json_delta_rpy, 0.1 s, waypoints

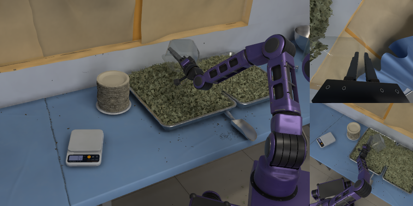R 522 -526 292, 74 -65 17, 26 51 82, 17. Camera 219 919 1001, 21 -80 -56, -96 -28 4

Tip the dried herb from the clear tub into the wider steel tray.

{"arm": {"position": {"x": 3.9, "y": 26.4, "z": -13.5}, "rotation": {"roll": -12.6, "pitch": 2.0, "yaw": 1.3}, "grip": 0.01}}
